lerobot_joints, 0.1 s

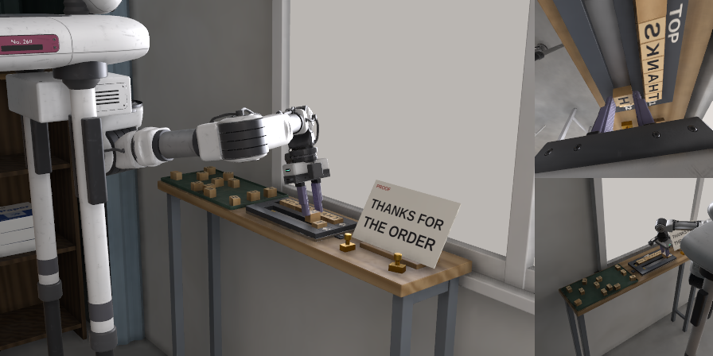R joints 75 100 -90 115 88 -95 -52, 666 -194 58, 0 -26 -97, 100 0 0, 31. Torso joints 681. Base. Camera -407 -1441 564, 58 77 -25, 80 -60 0
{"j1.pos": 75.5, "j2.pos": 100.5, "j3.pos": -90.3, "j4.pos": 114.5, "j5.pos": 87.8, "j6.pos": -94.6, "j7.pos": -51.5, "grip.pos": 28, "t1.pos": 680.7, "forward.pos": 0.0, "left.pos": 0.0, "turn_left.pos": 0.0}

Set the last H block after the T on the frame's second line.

{"j1.pos": 75.5, "j2.pos": 99.6, "j3.pos": -91.3, "j4.pos": 114.6, "j5.pos": 86.6, "j6.pos": -94.1, "j7.pos": -51.4, "grip.pos": 0, "t1.pos": 680.7, "forward.pos": 0.0, "left.pos": 0.0, "turn_left.pos": 0.0}
